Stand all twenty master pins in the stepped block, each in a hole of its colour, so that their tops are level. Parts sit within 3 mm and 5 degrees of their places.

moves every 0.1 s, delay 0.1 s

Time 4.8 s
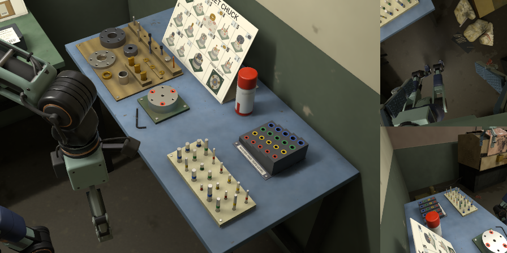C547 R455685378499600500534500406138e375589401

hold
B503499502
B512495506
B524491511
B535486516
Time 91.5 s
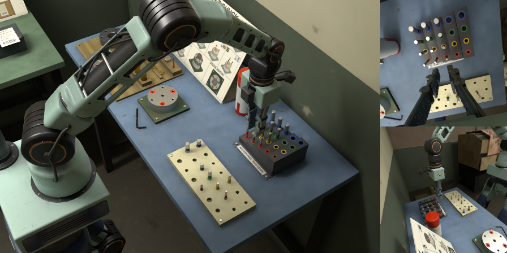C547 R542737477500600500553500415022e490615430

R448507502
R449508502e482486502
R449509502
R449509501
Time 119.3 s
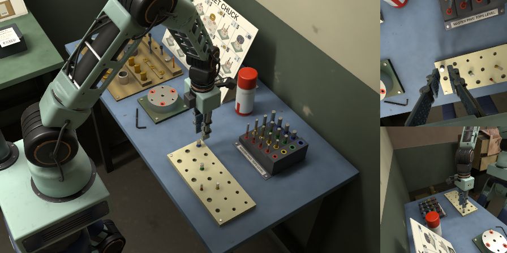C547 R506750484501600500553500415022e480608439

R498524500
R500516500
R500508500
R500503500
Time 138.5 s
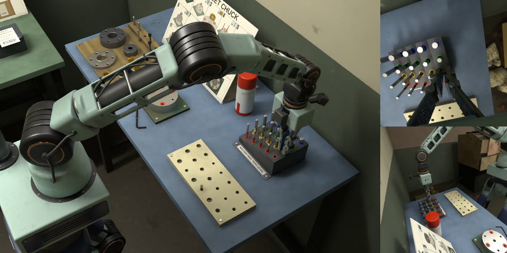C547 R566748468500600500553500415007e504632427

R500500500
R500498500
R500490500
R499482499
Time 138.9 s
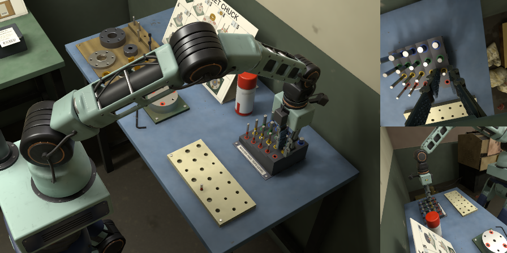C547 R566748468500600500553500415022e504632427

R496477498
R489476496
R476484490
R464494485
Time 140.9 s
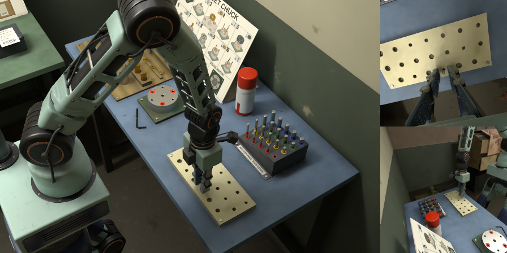C547 R507759443500600500553500415022e483608423

hold
hold
R500500500500500500478
hold
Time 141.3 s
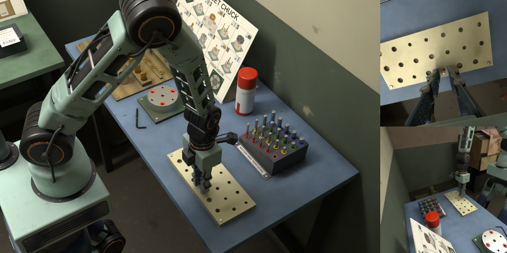C547 R507760443500600500553500415022e483608423

hold
hold
hold
hold
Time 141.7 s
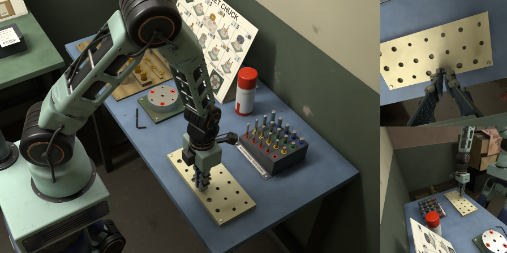C547 R507760443500600500553500415005e483608423

R501498500
R501489500
R501480500
R503472501
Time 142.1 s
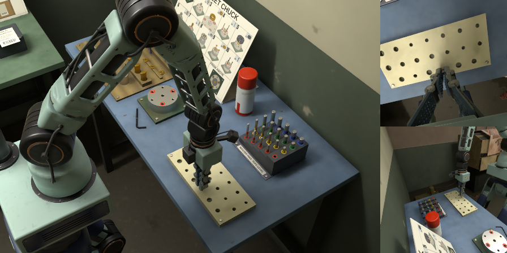C547 R507756443500600500553500415005e482607422

R508469503
R523474509e494495487
R538483514
R547490517
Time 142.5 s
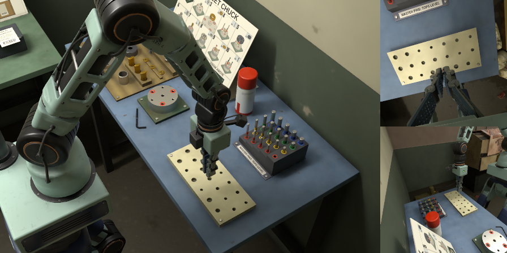C547 R514745446500600500553500415005e475601416

R551491519
R551491520
R551491520
R551493519
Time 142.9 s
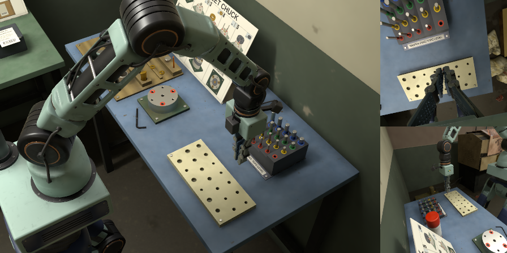C547 R536740455499600500554500416005e485608417

R549495518
R543500516
R534506513e519524506
R519511507
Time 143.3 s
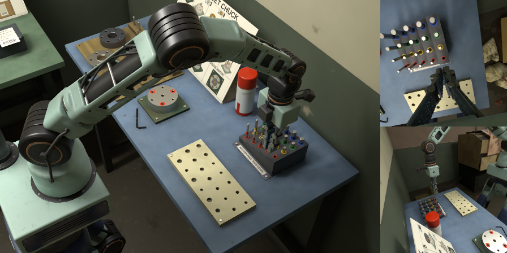C547 R556739462499600500554500416005e495619421

R508512502
R502507501
hold
hold
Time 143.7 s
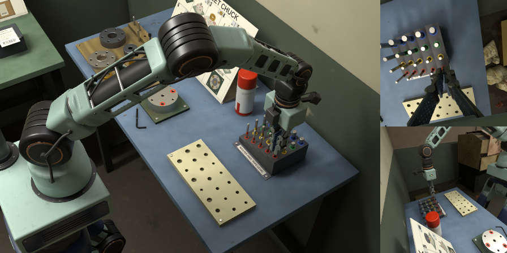C547 R559743464500600500554500416005e499625422

R500501500
R500503500
R500504500
R500505500
R500506500
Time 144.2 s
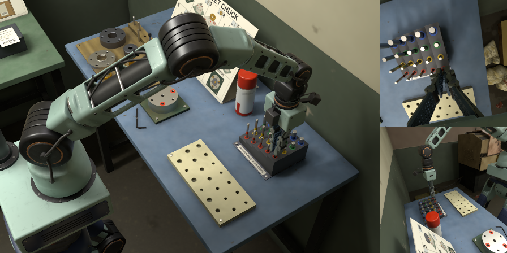C547 R559744464500600500554500416005e499625423

R500506500
R500506500
R500505500
R500506501
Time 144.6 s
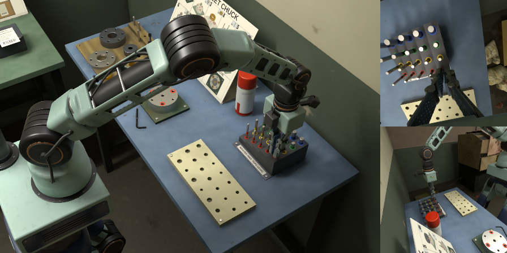C547 R559746463500600500554500416005e500626423

R500504501
hold
hold
R500501500501501500516
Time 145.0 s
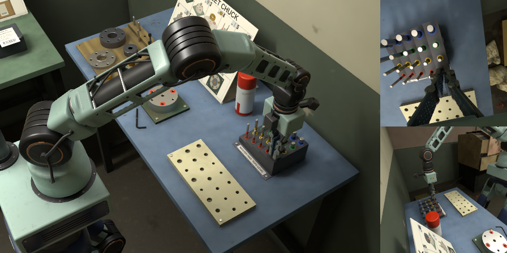C547 R559748463500600500554500416005e501627423

hold
R500501500500500500500
R500500500
R500494500
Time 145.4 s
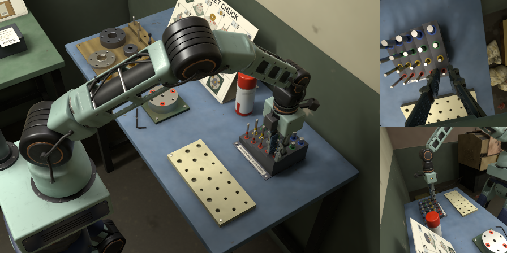C547 R559748464500600500553500415022e501627423

R500484500
R498472498
R495463496
R491466494
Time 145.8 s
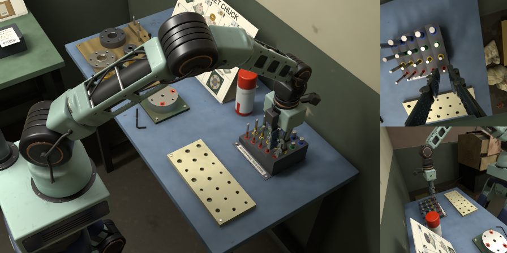C547 R559742463500600500553500415022e498623422

R490477494
R492489495
R497496498
hold
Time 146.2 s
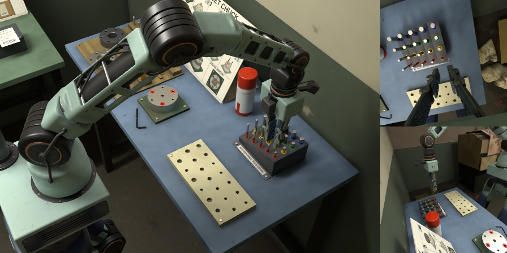C547 R555731461500600500553500415022e492616420

hold
hold
R495494497500500500540
R489487493500500500540
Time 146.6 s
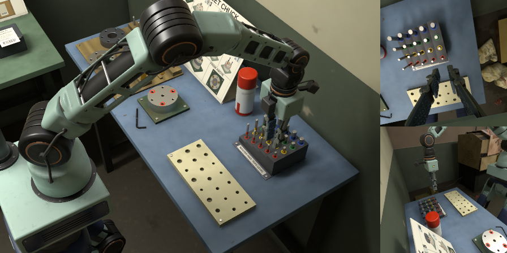C547 R555731461500600500553500415022e492616420

R482477488500500500540
R477472485500500500540
R476472485500500500540
R479475487499500500540
